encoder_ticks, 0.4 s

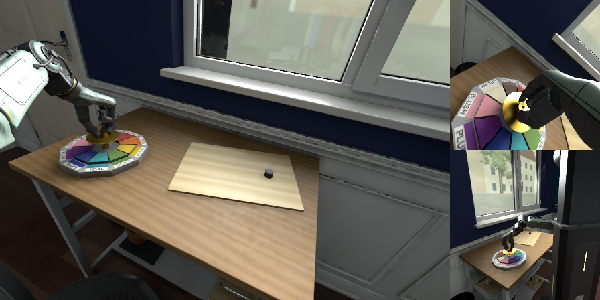R joints -86 -16 114 -25 -70 43, 170 366 92, 1 0 -100, 70 72 1, 18, tips 20 38 148, 31 75 150, 8 75 150, -14 52 67. Torso joints 779. Camera 295 -327 440, 37 76 -54, 92 -37 10
1065,1861,3346,1762,1256,2540,18,20,38,148,31,75,150,8,75,150,-14,52,67,779

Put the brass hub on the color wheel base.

1062,1860,3330,1756,1271,2551,3,19,54,143,30,68,148,8,66,146,-14,52,67,780
